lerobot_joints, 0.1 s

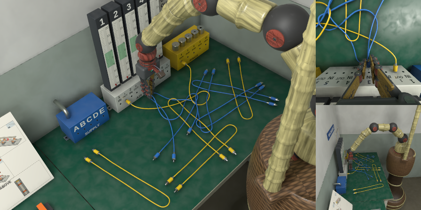R joints -26 49 29 64 -1 34 3, 668 313 58, 6 2 -100, -40 92 0, 12. Torso joints 334. Base. Camera -404 604 1186, 64 -19 -74, -35 -93 -6
{"j1.pos": -26.2, "j2.pos": 49.1, "j3.pos": 28.6, "j4.pos": 64.1, "j5.pos": -0.5, "j6.pos": 34.1, "j7.pos": 3.1, "grip.pos": 9, "t1.pos": 333.9, "forward.pos": 0.0, "left.pos": 0.0, "turn_left.pos": 0.0}

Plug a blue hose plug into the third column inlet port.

{"j1.pos": -26.2, "j2.pos": 49.1, "j3.pos": 28.6, "j4.pos": 64.1, "j5.pos": -0.5, "j6.pos": 34.1, "j7.pos": 3.1, "grip.pos": 0, "t1.pos": 333.9, "forward.pos": -0.1, "left.pos": 0.0, "turn_left.pos": 0.0}
